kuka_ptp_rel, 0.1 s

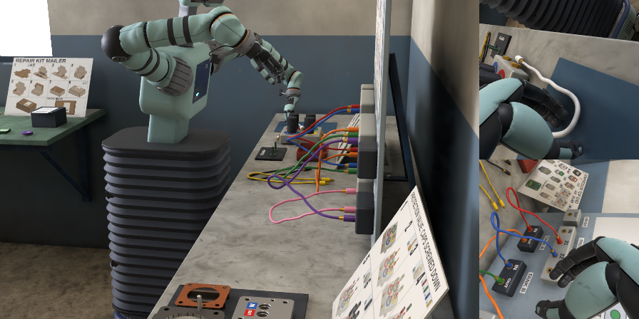R joints 79 127 -61 107 160 -62 -71, 433 -451 385, 59 -20 -79, 33 95 0, 27, tips 12 19 104, 18 59 105, 3 59 105. L joints 72 91 -123 57 -33 84 -9, 346 612 19, 23 7 -97, 22 97 12, 27, tips 13 -19 105, 18 -59 105, 4 -59 105. Torso joints 214. Base. Camera 688 -2131 659, -20 94 -28, 98 20 -2

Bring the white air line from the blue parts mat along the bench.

R: GRIP(27.9)
L: PTP_REL {A1 0.03, A2 0.03, A3 0.00, A4 0.05, A5 -0.03, A6 -0.03, A7 0.04}
L: GRIP(17.0)
